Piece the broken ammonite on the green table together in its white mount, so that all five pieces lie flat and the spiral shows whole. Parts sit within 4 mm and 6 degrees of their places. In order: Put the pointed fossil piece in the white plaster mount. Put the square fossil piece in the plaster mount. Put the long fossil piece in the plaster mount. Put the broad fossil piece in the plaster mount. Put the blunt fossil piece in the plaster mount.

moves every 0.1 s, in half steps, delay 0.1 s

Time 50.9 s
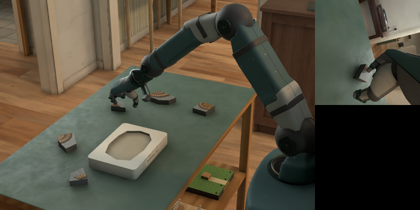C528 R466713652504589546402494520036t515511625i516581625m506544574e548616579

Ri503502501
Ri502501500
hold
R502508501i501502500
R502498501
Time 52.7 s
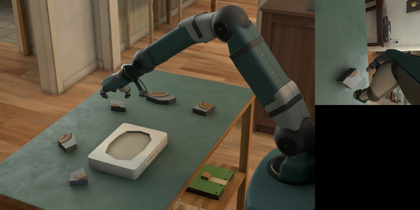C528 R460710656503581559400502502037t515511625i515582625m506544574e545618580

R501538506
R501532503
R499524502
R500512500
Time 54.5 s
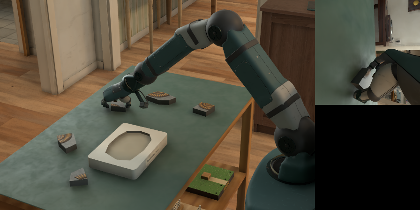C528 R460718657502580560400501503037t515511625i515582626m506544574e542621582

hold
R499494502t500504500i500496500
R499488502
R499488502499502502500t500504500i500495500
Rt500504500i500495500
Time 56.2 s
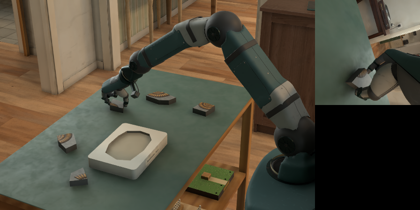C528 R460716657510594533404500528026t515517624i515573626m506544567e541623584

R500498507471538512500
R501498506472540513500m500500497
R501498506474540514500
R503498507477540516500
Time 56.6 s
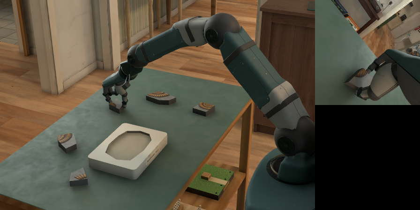C528 R459716658507599510416500555026t515518624i515573626m506544564e541625586

R504500505478540519500m500501499
R505500503479540520500
R505500503481540521500
R505500503482540524500
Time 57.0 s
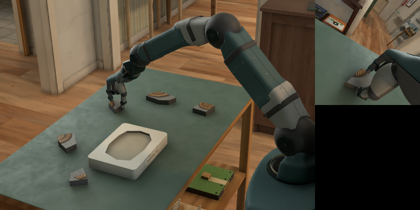C528 R460716658495600496433500575026t515518624i515573626m506545563e542625587

R506500502482540524500
R506502502483538525500
R506502502488534525500
R506500502491526520500
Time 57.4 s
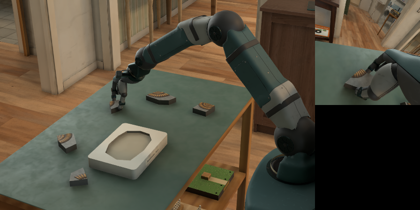C528 R460716658472595488460500592026t515518624i515573626m506545563e544622586

R504498501495514511500
R500492500501498498500
R497482501506484487500
R494470498511468476500
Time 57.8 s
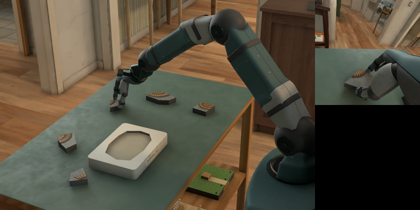C528 R460714658471595488461500592026t515518624i515573626m506545563e545622586

R494468498515460471500
R496478499511472481500
R498490499
hold
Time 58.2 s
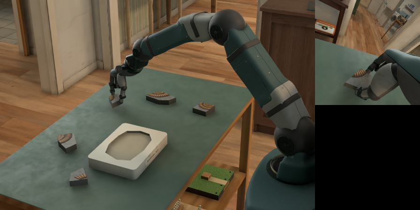C528 R460710658487599491444500583026t515518624i515573626m506545563e544622585

hold
R499494497499496497500
R499486494500492493500
R497484486503484488500
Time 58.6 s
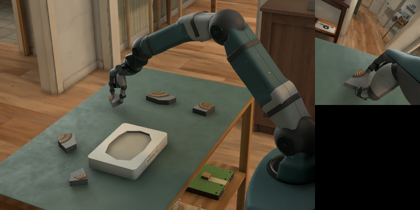C528 R460708658489599491442501581026t515518624i515573626m506545563e544622585

R497486479505474482500t500511498
R496486471505464475500
R495486465504454469500
R493490457506444463500
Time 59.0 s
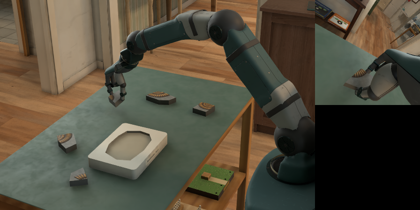C528 R460706653506600493427509568026t515518624i515573626m506545563e543621584

R492490447505434460500
R494490438504428462500
R495490432503424463500
R497492426500420464500
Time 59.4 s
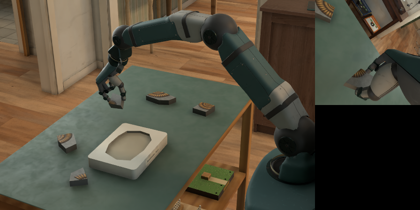C528 R460703640536593510408533520026t515518624i515573626m506545563e538624581

R498494424499418466500
R501496423496418466500
R502494422494418469500
R504496423491416470500
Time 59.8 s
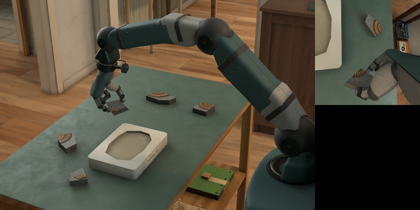C528 R461702627544584532420552472026t515518624i515573626m506545563e534625577

R505496424490416472500
R507496425486416474500
R509496426485418476500
R508496428482418476500
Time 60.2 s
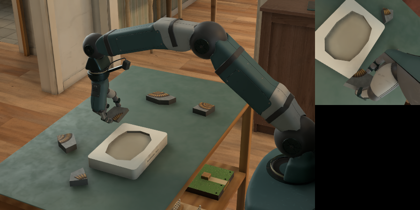C528 R461701612533579551464560429026t515518624i515573626m506545563e531625571

R509496429480418477500
R510498432477418477500
R510498435474420478500
R508500438471422478500
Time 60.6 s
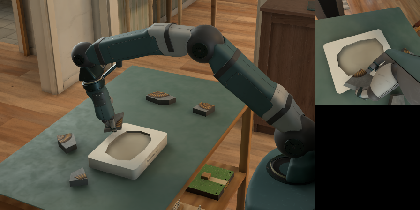C528 R462700595512585552530547417026t515518624i515573626m506545563e527625564

R506500441468424479500
R506502448466428479500
R506502456465432481500
R503504463466442482500
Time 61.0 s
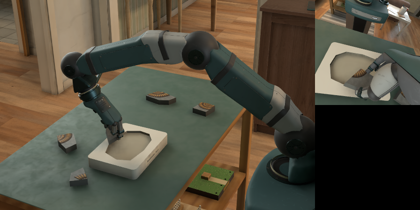C528 R463701582501595532576520438026t515518624i515573626m506545563e523628560

R501506469470452484500
R500508476475462488500
R501508481480470491500
R501510488484480494500
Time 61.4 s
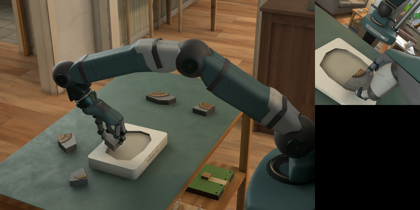C528 R463703576503599514592502461026t515518624i515573626m506545563e519633558

R502512494491488496500
R502508497
hold
R500500500
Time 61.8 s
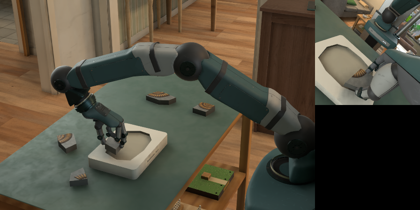C528 R464705575504599510594499466026t515518624i515573626m506545563e519634558

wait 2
R502502501
R506506502
R504506501
R502504501
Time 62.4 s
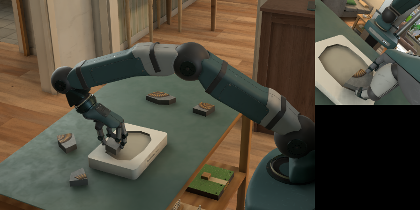C528 R464706575505599510594499466026t515518624i515573626m506545563e519634558

R500510500t499511499
R500514500
R498510499
R498506496
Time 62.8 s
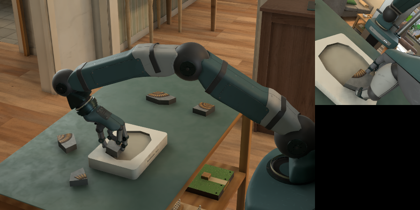C528 R464707575504599510594499466026t514518624i515573626m506545563e518634558

R496502495
R495502497
hold
R498502499
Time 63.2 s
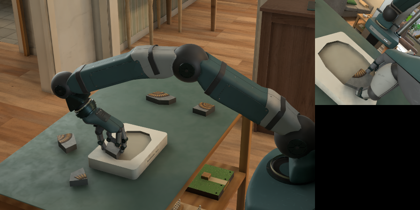C528 R463709574505599510594499466026t514518625i515573626m506545563e518636558

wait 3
Rt500505499i501494499
Rt499500500i500499500
Rt500498500i500502500
R500500500t500496500i500504500
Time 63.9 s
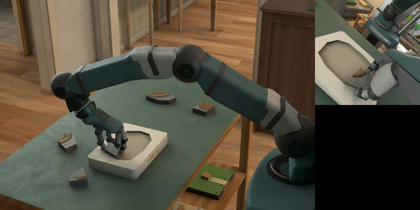C528 R463709574504599510594499466028t514517625i515575626m506545563e518636558

Rt500496500i500504500
hold
Rt500498500
hold
R500496500
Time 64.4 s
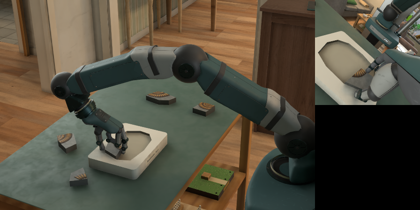C528 R463709574504599510594499466034t514513625i515578626m506545563e518636558

R500486500
R500476500t500502500m500499504
R502470501t501502500m500500506
R500476500t501502500m500500506
